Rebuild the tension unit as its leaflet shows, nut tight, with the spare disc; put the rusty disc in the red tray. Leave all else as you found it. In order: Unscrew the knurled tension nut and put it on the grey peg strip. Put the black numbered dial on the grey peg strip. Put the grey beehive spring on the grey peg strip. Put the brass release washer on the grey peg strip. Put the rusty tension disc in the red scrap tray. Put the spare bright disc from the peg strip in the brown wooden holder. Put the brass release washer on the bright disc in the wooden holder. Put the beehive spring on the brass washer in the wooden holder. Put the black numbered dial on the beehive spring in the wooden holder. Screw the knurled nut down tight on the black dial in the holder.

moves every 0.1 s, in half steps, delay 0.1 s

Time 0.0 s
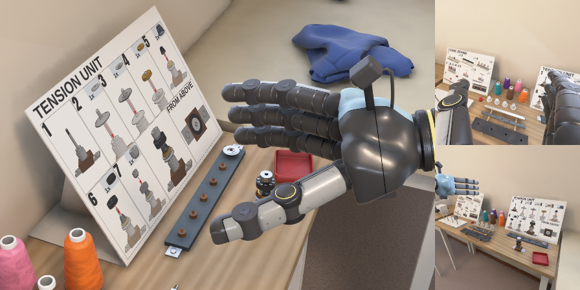C535 R505602386404526512511496599152t500408676i530590678m500590678r470590678e616486419

hold
Ri500503499r500503499
Ri500513494r500513494
Ri500520490r500520490
Ri500527483r500527483
Ri500521485r500521485
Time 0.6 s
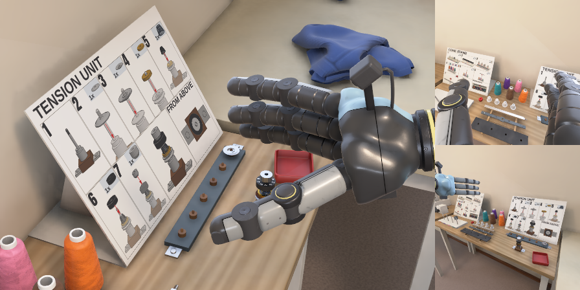C535 R505602386404526512511496599152t500408676i530606671m500590678r470606671e616486419

Ri500514489r500514489
Ri500507494r500507494
hold
hold
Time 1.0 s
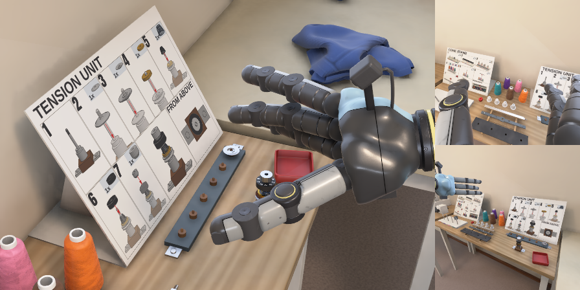C535 R505602386404526512512496599152t500407676i530623658m500590678r470623658e616486419

R502504507497504497500t500504500m500497500
R503510516491512495500t500507500m500493500
R505520529486522491500t500510500m500490500
R507530541484528486500t500510499m500490499
R509538554483530483500t500510499m500490499
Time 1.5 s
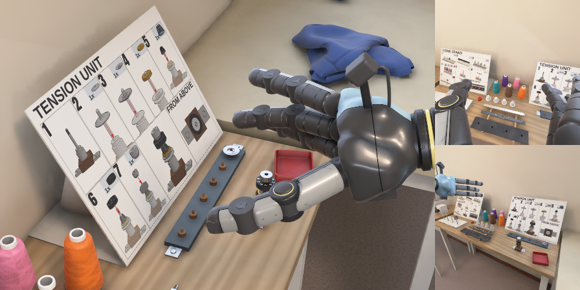C535 R505604389406530518519501598145t500414676i530625657m500583679r470625657e616486419

R512542563481532483500t500508500m500490500
R512546568479532482500t500506500m500490500
R512548568479532482500t500506500m500489500
R512548568481532483500t500507500m500489500
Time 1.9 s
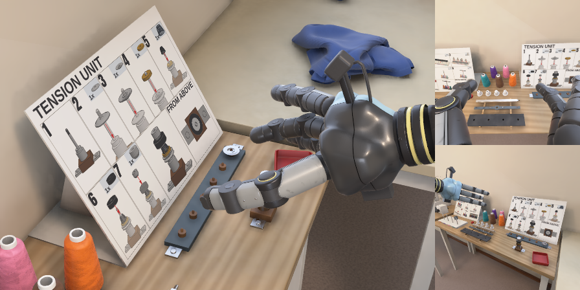C535 R508613401416543532541511591122t500425676i530625657m500570678r470625657e615486420

R512548570479532482500t500508500m500489500
R510546567479530482500t500508499m500489500
R512544570479530482500t500508500m500489500
R510546569477530481500t500509500m500489500
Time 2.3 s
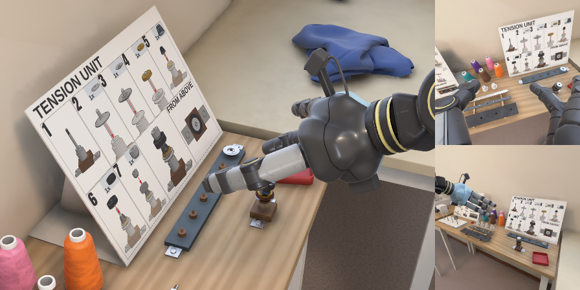C535 R511624416430558542561518577100t500433676i530625657m500556678r470625657e613487423

R510546569477530481500t500509500m500489500
R511546572477528481500t500509500m500488500
R512546570477526481500t500509500m500488500
R511546572475526481500t500509500m500488500
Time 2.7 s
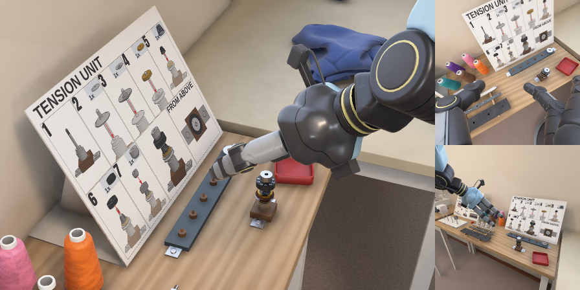C535 R514633430447573544578520560077t500442676i530625657m500542678r470625657e610488428

R511546572475528481500t500510500m500488500
R511546572475528481500t500511500m500489500
R511548572472526482500t500511500m500495500
R510548574472524482500t500512500m500496500
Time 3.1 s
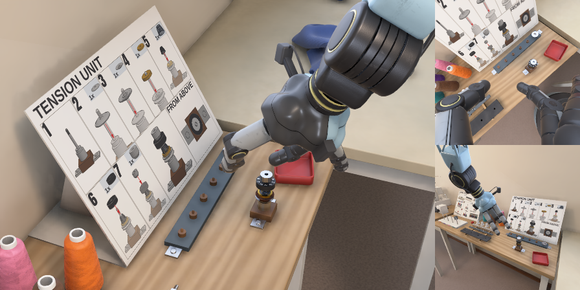C535 R516642442463584539589519542055t500452676i530625657m500530678r470625657e606490435

R510548574472524482500t500512500e473526584
R511546572472524482500t500512500m500499500e474528586
R511544572472522482500t500502499m500497499e477532589
R509540565472520484500t500501500m500500501e481536595
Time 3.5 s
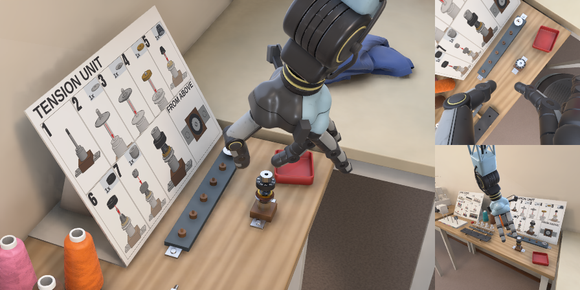C535 R519652456480594527596514523036t500465676i530625657m500525678r470625657e601495450

R508536556472520484500t500503500m500501500e489540604
R509530548474520484500t500505500m500501500e495542600
R505522535477518488500t500505500
R503514522482512492500t500502499i500498501m500495499r500498501
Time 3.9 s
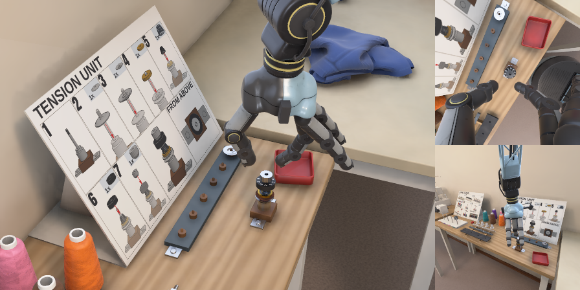C535 R522661470496600508600504504031t500470676i530625657m500525678r470625657e598502470

Rt500501500i500501500m500500501r500501500
Rt500501500m500501500
R501500498500500500500i500501499r500501499
hold
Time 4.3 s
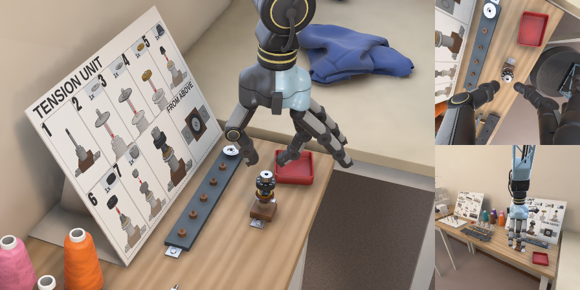C535 R522662472499600500600501498028t500472676i530625656m500523678r470625656e599506478

hold
R499510504
R498520506
R499528504
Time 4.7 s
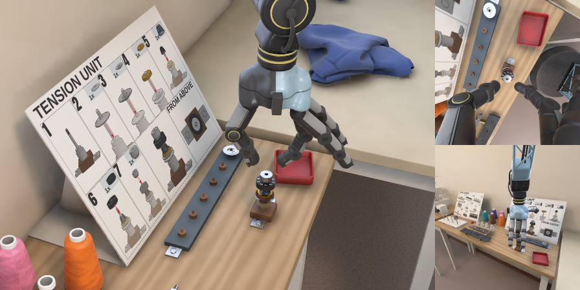C535 R522663472500600500600500498028t500473676i530624657m500525678r470624657e598506478

R500526500
R501524498
R500522500
R499518502
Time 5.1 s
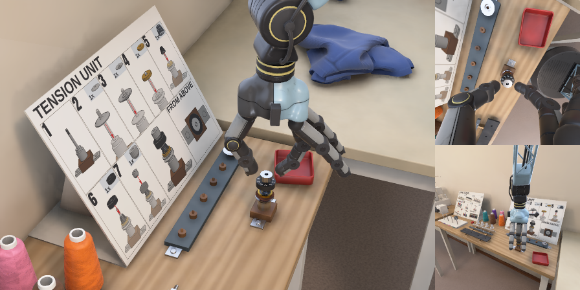C535 R522669473500600500600500498028t500473676i530624657m500525678r470624657e595509480

R500512500t500501500m500499500
R500506500t500505500m500496500
hold
Rt500505500m500496500
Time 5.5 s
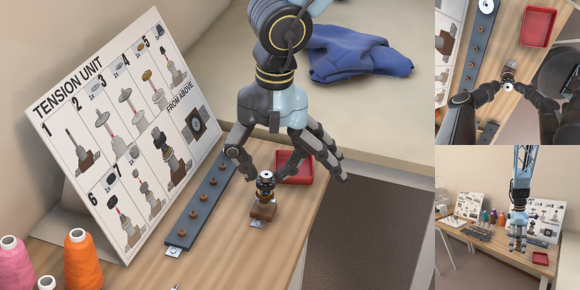C535 R522672473500600500600500498026t500474676i530624657m500523678r470624657e593511480

R500500500t500504500m500495500
Rt500502499i500499501m500496499r500499501
Rt500504498i500496504m500493497r500496504
R500500500500494500500t500505498i500494505m500490496r500494505
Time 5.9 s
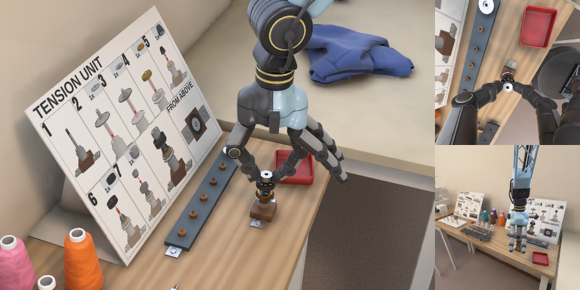C535 R522672473500600500600500498018t500478676i530624657m500520678r470624657e593511480

R500500500500466500500t500512496i500492506m500480492r500492506
R500500500501436498500t500519492i500492506m500470486r500492506
R500500500501418498500t500520491i500492506m500468484r500492506
R500500500500414500500t500521491i500492505m500468484r500492505
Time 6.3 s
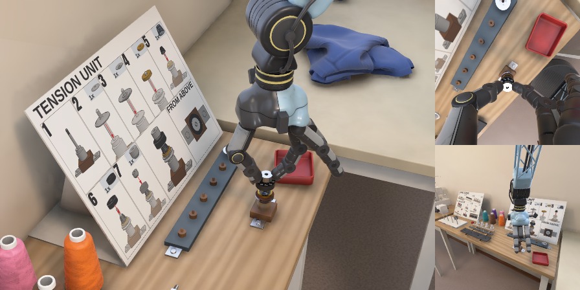C535 R522672473500600500598500521015t500480675i530616663m500518677r470616663e594512484

R500500500499414502500i500492505r500492505e516518539
R500500500499416502500i500492505r500492505
R500500500500416500500i500493504r500493504
R500500500500414500500i500493504r500493504
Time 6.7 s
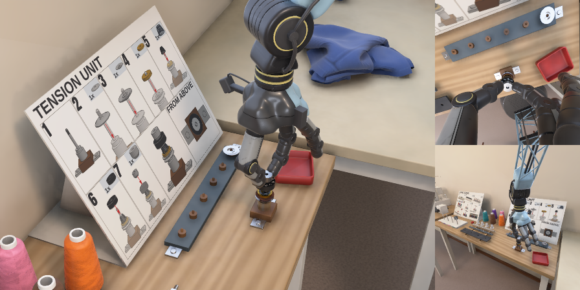C535 R522672473500600501563499578015t500480675i530605670m500518677r470605670e597516492

R500500500500414500500i500493504r500493504
R502498501498416499500
R501498503498416499500i500494503r500494503e516526544
R501500503498416499500
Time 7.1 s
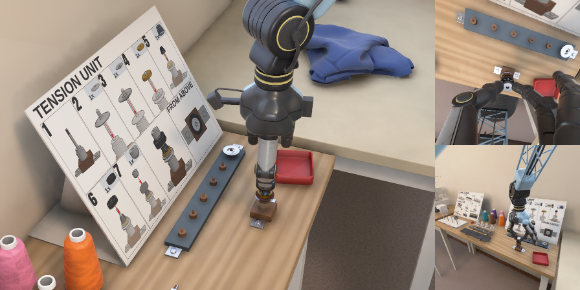C535 R522672473501600500507499600015t500480675i530598675m500518677r470598675e600522501

R499500502500414500500
R499500502500414500500
R501500503500414500500
R501500503498428499500t500516494m500475489
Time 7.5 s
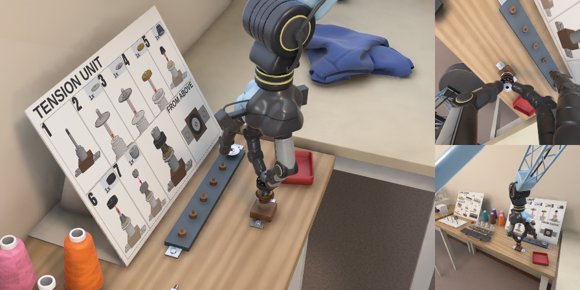C535 R522672473500600501448499585015t500480675i530595676m500518677r470595676e603527509

R499500502498488499500t500505498m500491497
R499500502498552499500t500499500m500501500
R500500500500588500500e487464457
R501500503500598500500m500501500
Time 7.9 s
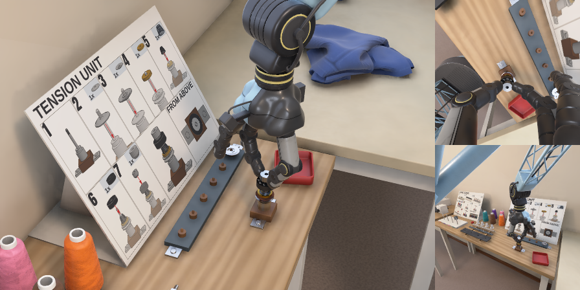C535 R522672473500600500450500586018t500478675i530595676m500519678r470595676e604530511

R500500500500598500500t500500499m500501500
R500500500499598502500t500499500m500502500
R498498499499598502500t500499500e484464450
R500498500500600500500t500499500
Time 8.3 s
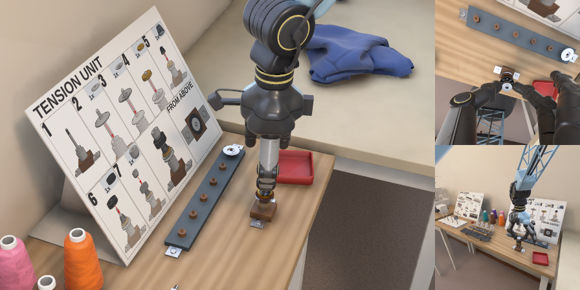C535 R522672473500600500517500599021t500477675i530595676m500521678r470595676e601522502

R498500499500600500500
R500500500500602500500i500502499r500502499
R501500498500604500500i500513494m500501500r500513494
R500498500500604500500t500499500i500520489r500520489e482472443
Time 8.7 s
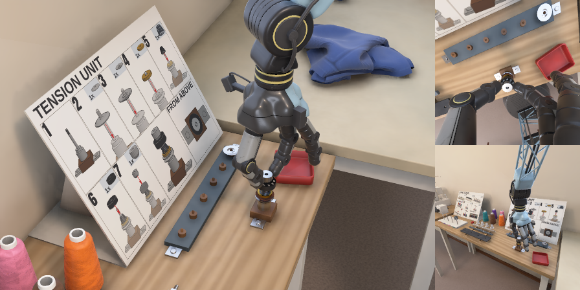C535 R522672473500600500578500562022t500476675i530596676m500521678r470596676e597516492

R500500500500604500500i500519488m500501500r500519488
R500498500500604500500i500514490m500501500r500514490
R501500498500602500500i500511491r500511491
R500500500500602500500i500508494r500508494
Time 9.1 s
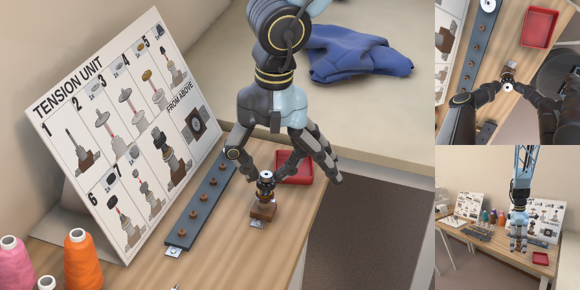C535 R522672473500600500600500502024t500475675i530616664m500522678r470616664e593511482

R500500500500604500500r500505496
R500498500500604500500i500502498
R501500498500604500500e479486444
R500500500500602500500i500501499
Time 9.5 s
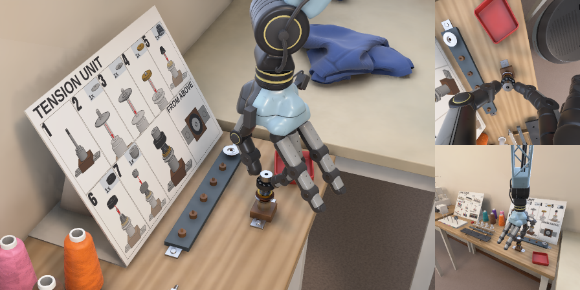C535 R522672473500600499568500427025t500475675i530624658m500523678r470625657e590508472

R500498500500600500500
R502500501501594498500e492496474
R500500500501588498500t500501500m500499500e497500490
R500500500500586500500t500504500m500496500e500502500
